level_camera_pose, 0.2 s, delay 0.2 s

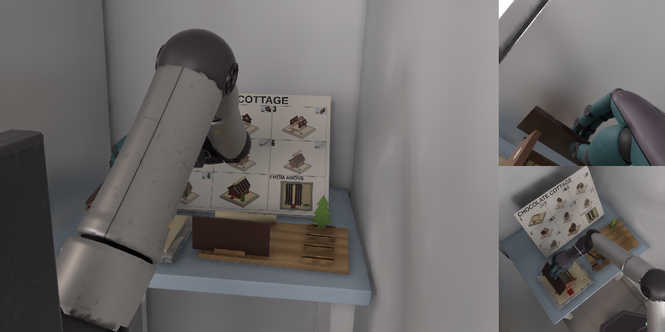R -256 290 933, -70 71 8, -70 -71 8, 3, tips 15 37 125, 24 55 126, 7 55 126, -10 43 56, -22 41 51. Base. Camera 430, 1 28 96, 100 -2 0
R436573483430571508430429508003t500500500i500500500m500500500r500500500l500500500 B500500500

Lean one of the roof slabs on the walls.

R436573483428569509431428508000t502517494i498493497m499491496r500499500
